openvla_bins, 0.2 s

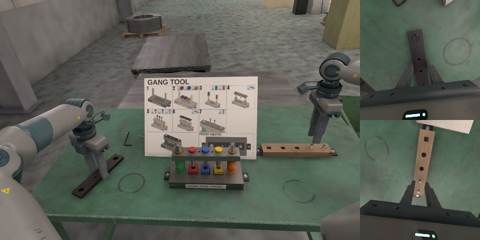R 478 58 860, 7 84 54, 9 -54 83, 33. L -290 189 869, 7 84 54, 87 22 -45, 44. Base. Camera 1485, -7 -84 -54

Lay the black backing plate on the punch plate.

128 128 128 128 128 128 65 128 107 114 128 125 126 67 128 128 128
